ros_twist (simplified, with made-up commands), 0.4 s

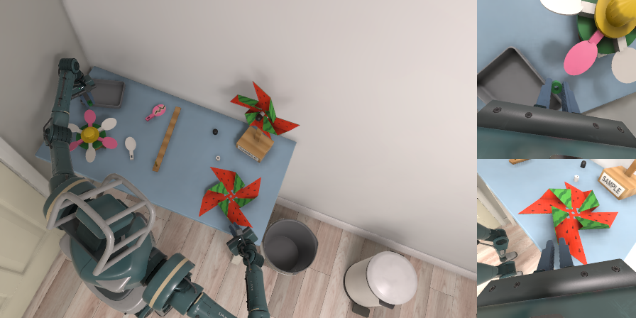R 377 -248 54, 40 67 -62, 91 -29 28, 11. L 432 597 72, -9 -27 -96, -95 31 0, 19. Base. Camera 15 -376 1612, 36 17 -92, 59 -80 8

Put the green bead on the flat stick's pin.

right_twist: {linear: {x: 0.000, y: 0.000, z: 0.000}, angular: {x: 0.00, y: 0.00, z: 0.00}}
right_gripper: {position: 0.011}
left_twist: {linear: {x: 0.038, y: -0.175, z: 0.088}, angular: {x: 0.02, y: -0.01, z: 0.35}}
left_gripper: {position: 0.000}
cmd_vel: {linear: {x: 0.000, y: 0.000}, angular: {z: 0.000}}
